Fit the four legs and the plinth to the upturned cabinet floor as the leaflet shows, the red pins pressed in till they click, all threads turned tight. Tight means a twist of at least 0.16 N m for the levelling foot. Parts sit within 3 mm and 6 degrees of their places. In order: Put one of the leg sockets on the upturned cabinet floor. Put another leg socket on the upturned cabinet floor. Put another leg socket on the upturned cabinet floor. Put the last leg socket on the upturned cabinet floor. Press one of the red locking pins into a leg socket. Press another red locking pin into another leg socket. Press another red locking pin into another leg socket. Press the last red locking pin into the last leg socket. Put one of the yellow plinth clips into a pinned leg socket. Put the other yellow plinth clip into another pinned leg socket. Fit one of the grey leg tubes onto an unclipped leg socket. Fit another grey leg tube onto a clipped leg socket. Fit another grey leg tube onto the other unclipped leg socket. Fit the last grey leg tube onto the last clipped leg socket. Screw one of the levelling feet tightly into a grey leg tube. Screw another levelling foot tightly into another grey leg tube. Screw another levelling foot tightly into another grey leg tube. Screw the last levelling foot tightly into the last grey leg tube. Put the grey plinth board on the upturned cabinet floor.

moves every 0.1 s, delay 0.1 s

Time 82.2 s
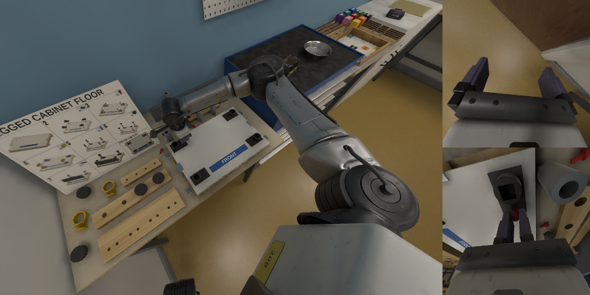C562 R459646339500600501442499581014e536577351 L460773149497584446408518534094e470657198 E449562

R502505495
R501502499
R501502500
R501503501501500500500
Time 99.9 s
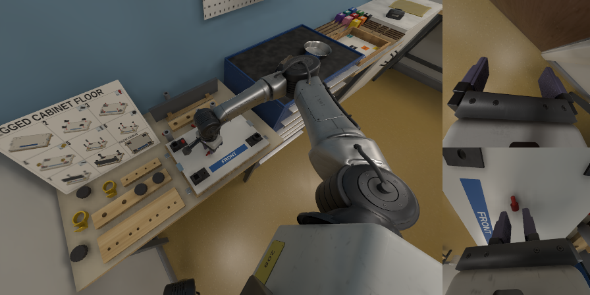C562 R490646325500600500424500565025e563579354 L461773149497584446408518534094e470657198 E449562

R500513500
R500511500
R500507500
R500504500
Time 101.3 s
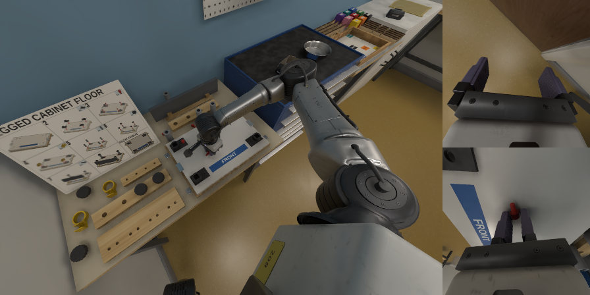C562 R490650325500600500424500565019e563581354 L461773149497584446408518534094e470657198 E449562

R500500500500500500497
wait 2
R500497500
R500491499
R500484495504502496500
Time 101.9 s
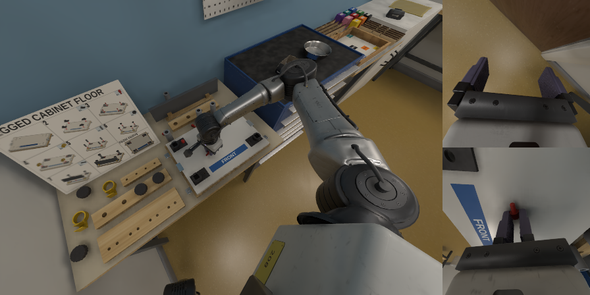C562 R490650325500600500424500565015e563581354 L461773149497584446408518534094e470657198 E449562

R499478488508504491500
R497479477514506485500
R497485468519509478500
R496490463523510475500e414490483
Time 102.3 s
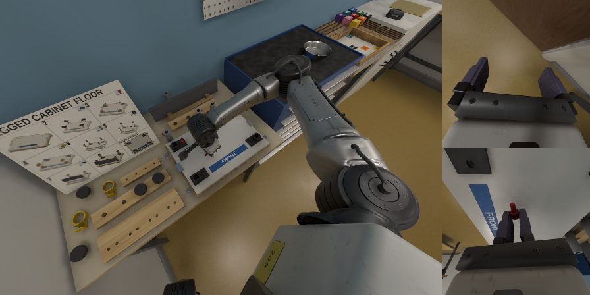C562 R489641319517598514429502570015e545578353 L461773149497584446408519534094e470657198 E449562

R496492462523510475500e408476473
R497493469520509479500e423474470
R499495480514506485500e448478474
R500497489508503492500e470485483
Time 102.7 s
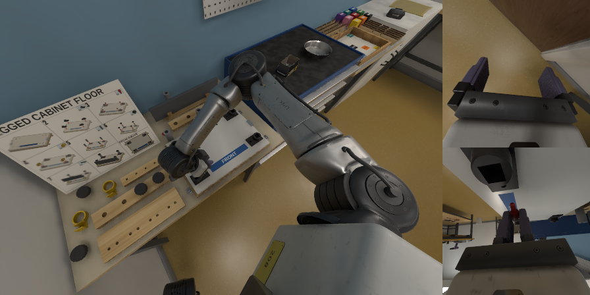C562 R488638306547581536438501579015e518570344 L460773149497584446408518534094e470656199 E449562

R501499496503502497500
hold
hold
hold
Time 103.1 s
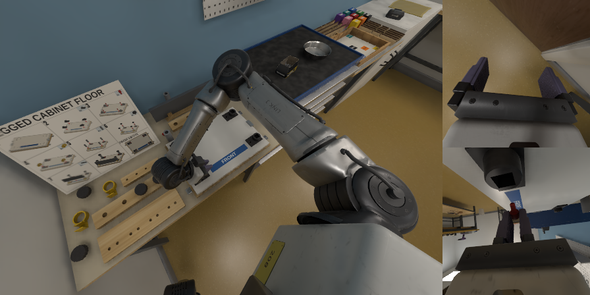C562 R488638303554574540441500581015e511567340 L461774149497584446408519534094e470657198 E449562

R499502499e497497498
R499505499e494494496
R499510499e492495495 Le499501503
R499513499e493502495
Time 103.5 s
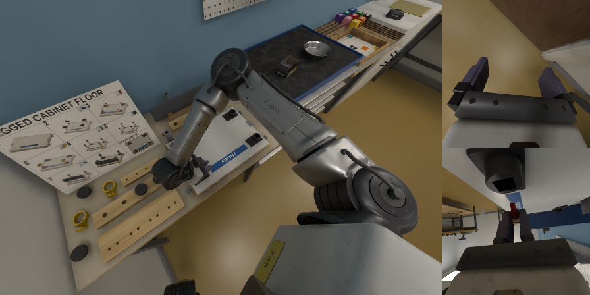C562 R488640302554574539441500581015e510566339 L461774149497584446408519534094e470657198 E449562

R499511499e496506497
R498507499e497504498 Le500500500
R496503498
R494501496
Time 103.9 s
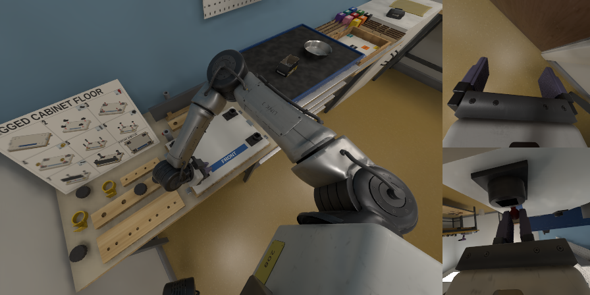C562 R487643302554574539441500581015e508566338 L461772149497584447408518534094e470656199 E449562

R494500495
R495499496499500500500
R496499497497500503500
R495499496494500508500
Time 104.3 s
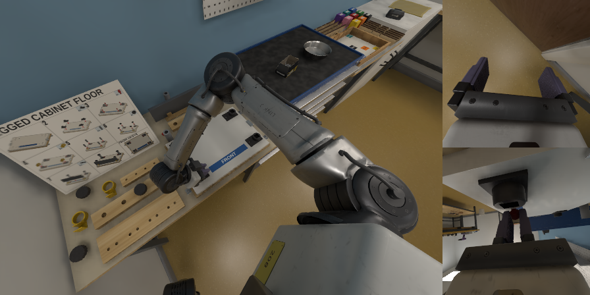C562 R485643301554575539441501581015e506567336 L461773149497584446408519534094e470656199 E449562

R494499496490500514500
R496500497487500518500e533504521
R498501499484500522500
R499502499482500525500
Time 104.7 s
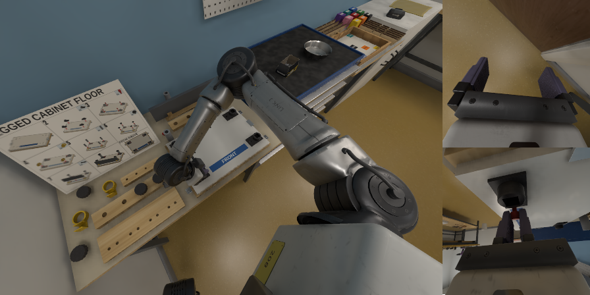C562 R484643299536589526441500581015e514567342 L460773149497584446408518534094e470656199 E449562

R498503499481500526500
R498503498482500524500
R500502500489500515500
R503501502
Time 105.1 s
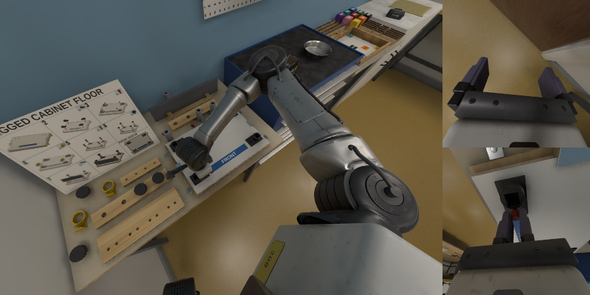C562 R483644299502600501441500581015e536571351 L461773149497584446408518534094e470656199 E449562

R506500505501500499500
R508499507503500496500
R506499505
hold
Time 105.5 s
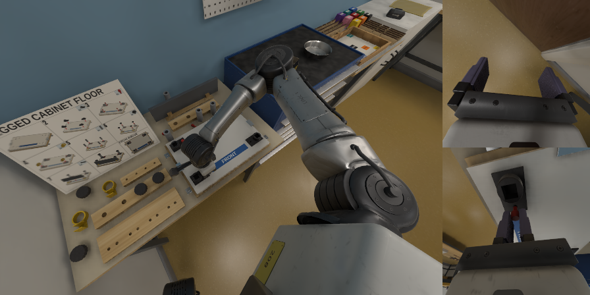C562 R486643301504600503441500581015e541571353 L461773149497584446408519534094e470656199 E449562

hold
hold
R501501500500500499493
R501502500501500499493
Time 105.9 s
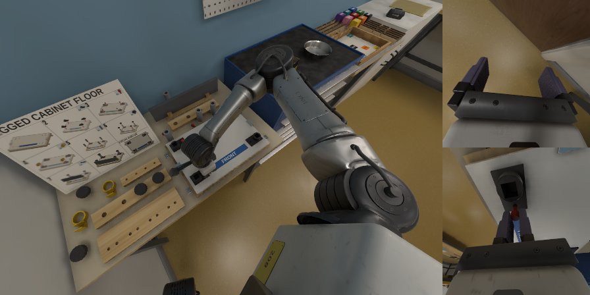C562 R486643301504600503441500581015e541571353 L461773149497584446408518534094e470656199 E449562

R501504500501500498493
R501504500501500498500
R501503500
R501502500
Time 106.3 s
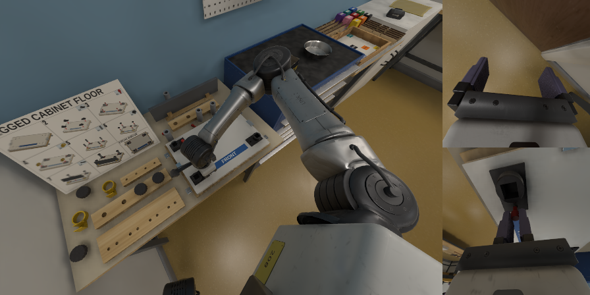C562 R486645301506600504441501581014e540572352 L460773149497584446408518534094e470656199 E449562

R500503500
R500504501
R500505501
R501505501
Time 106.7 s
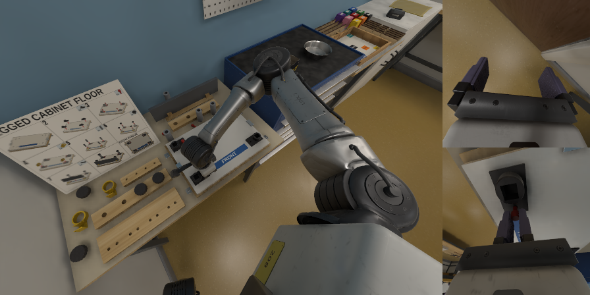C562 R486646301506600504441501581014e540572352 L460773149497584446408518534094e470656199 E449562

R501504500
hold
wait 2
R501503500
R501505500
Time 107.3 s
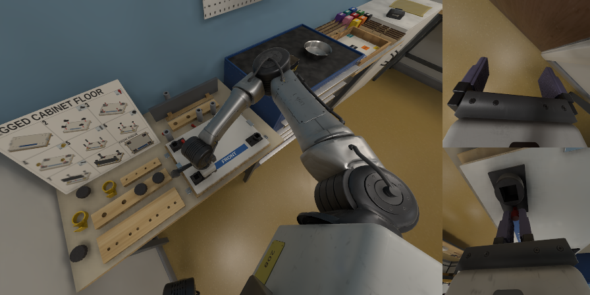C562 R486646301506600504441500581014e540573352 L460773149497584446408518534094e470656199 E449562

R501506500
R501507500
R501508500
R502509500
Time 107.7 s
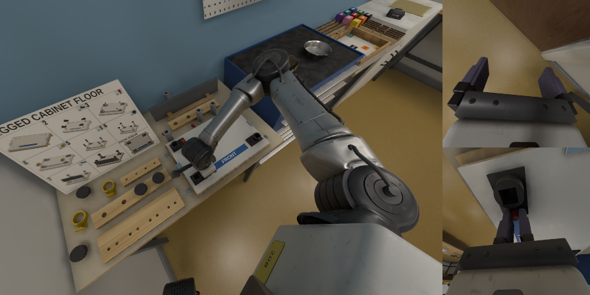C562 R486648301506600504441500581014e539574352 L461773149497584446408518534094e470656199 E449562

R502510500
R502512500e497503499
R502511500
R502513500
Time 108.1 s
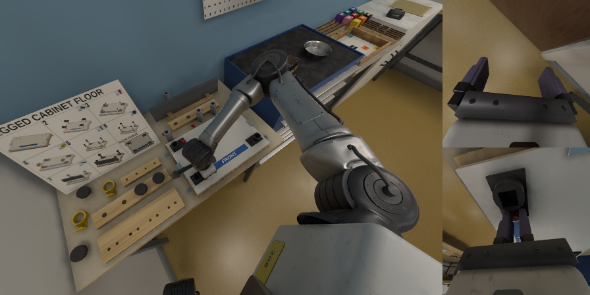C562 R486649301506600504441500581014e539574352 L460773149497584446408518534094e470656199 E449562

R502514500
hold
hold
R500500499500500500500
hold
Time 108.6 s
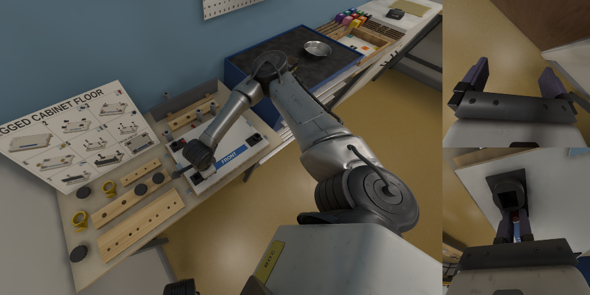C562 R486650301505600504441500581014e539575352 L461773149497584446408518534094e470657198 E449562

hold
hold
R500501499500500500510
R500501499500500500507
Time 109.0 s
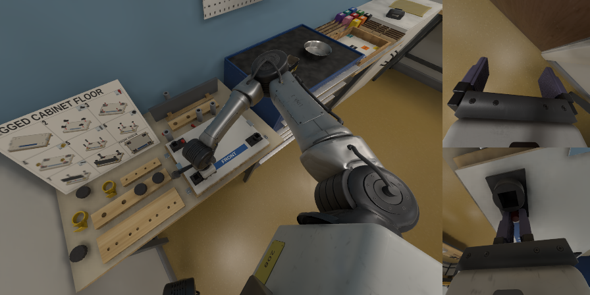C562 R486649301505600504441500581014e539574352 L461773149497584446408518534094e470656199 E449562

hold
hold
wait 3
R501499500500500499500
R502496501500500498500
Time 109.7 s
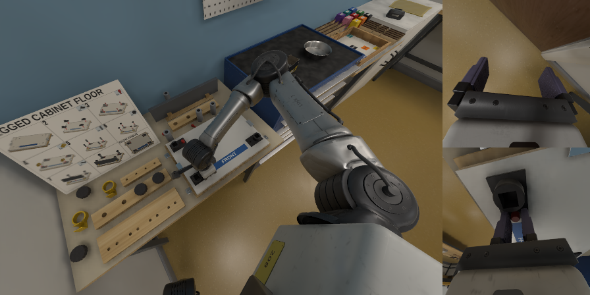C562 R486650301505600504441500581021e539574352 L461773149497584446408518534094e470656199 E449562

R501483501
R500467501
R496466504500496500500
R491477508500491500500
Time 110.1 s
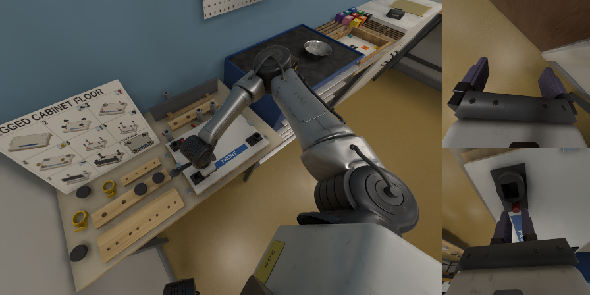C562 R486642301506600504441501581021e540570352 L461773149497584446408519534094e470656199 E449562

R480490518499480500500e497490499
R468497528498469500500e492491498
R461500536498461500500
R458500539498457500500
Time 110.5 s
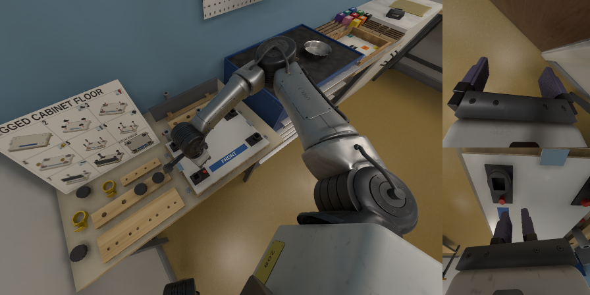C562 R478636308506600504421502561021e539565352 L461773149497584446408519534094e470656199 E449562

R457501539498455500500
R456501540498454500500
R456501540498454500500
R456501540498455500500
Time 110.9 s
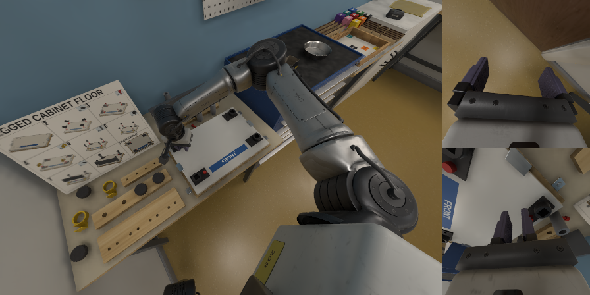C562 R460637325504600503400504501021e532566350 L461773149497584446408519534094e470657198 E449562

R457501539498455501500
R458501538498456501500
R463502535499460500500
R468504530499466500500
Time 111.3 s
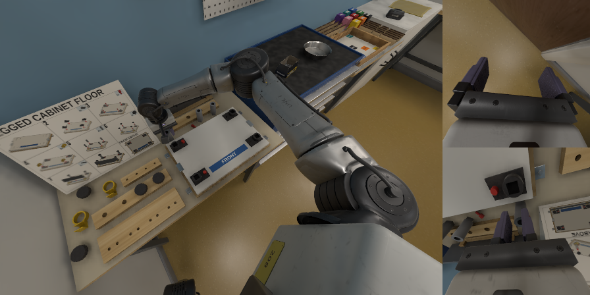C562 R442637342502600501420502440021e520570345 L461773149497584446408518534094e470657198 E449562

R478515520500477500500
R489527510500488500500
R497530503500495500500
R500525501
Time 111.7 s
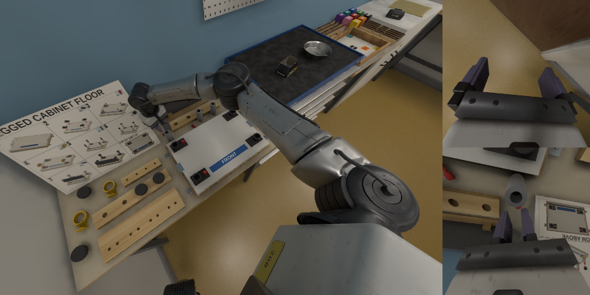C562 R432643351502600500446501416021e510577339 L460773149497584446408518534094e470657198 E449562

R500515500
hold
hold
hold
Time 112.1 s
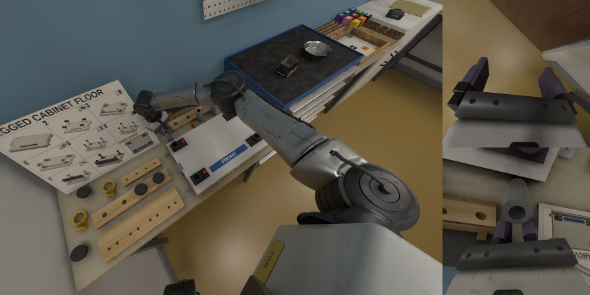C562 R432650351502600500447501415021e509581338 L461773149497584446408518534094e470657198 E449562

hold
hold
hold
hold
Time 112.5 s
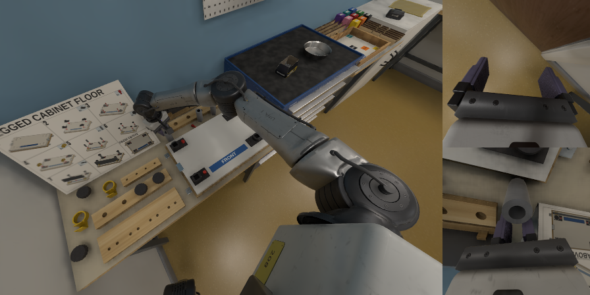C562 R432650351502600500447501415021e509581338 L461773149497584446408518534094e470657198 E449562

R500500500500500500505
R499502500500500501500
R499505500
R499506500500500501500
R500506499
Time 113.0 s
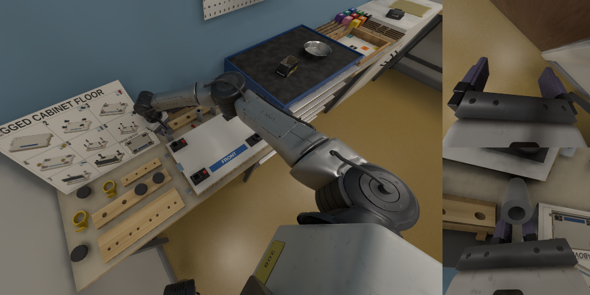C562 R432651351501600500447501415025e509582338 L461773149497584446408518534094e470657198 E449562

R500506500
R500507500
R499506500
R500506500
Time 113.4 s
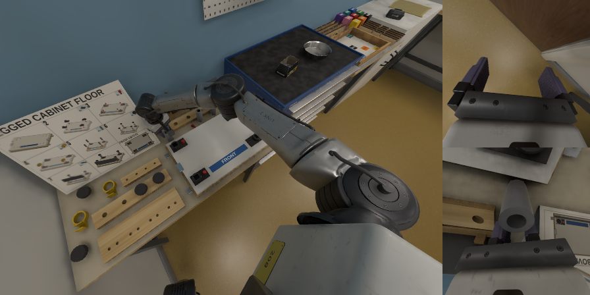C562 R432653351500600500447500415026e508583337 L461773149497584446408518534094e470657198 E449562

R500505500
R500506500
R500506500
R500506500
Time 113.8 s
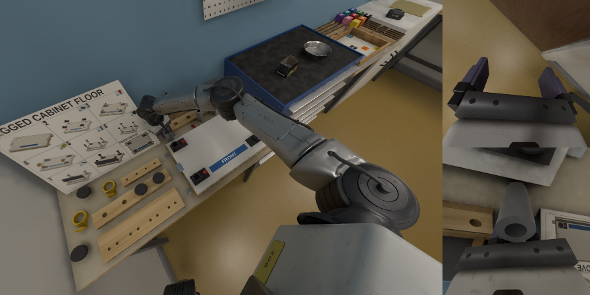C562 R432656351500600500447500415026e508584337 L461773149497584446408518534094e470657198 E449562

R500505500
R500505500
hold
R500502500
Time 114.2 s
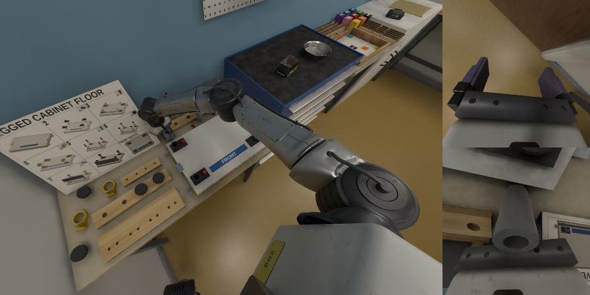C562 R432658351500600500447500415026e507586336 L461773149497584446408518534094e470657198 E449562

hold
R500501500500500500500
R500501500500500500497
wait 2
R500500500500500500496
